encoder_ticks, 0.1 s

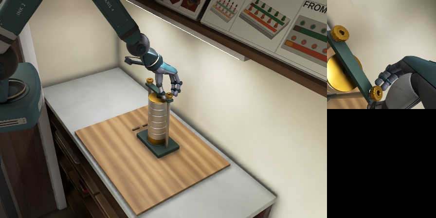R joints -1 29 119 -6 -28, 591 10 292, 8 -28 -96, 92 40 -4, 34, tips 15 22 124, 24 71 126, 6 71 125. Torso joints 876. Base. Camera 242 -935 928, 27 77 -57, 95 -31 3
2033,2372,3403,1984,1729,34,15,22,124,24,71,126,6,71,125,876,0,0,2048

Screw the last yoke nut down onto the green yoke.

2033,2372,3404,1984,1730,26,16,28,124,24,65,126,6,66,125,876,0,0,2048
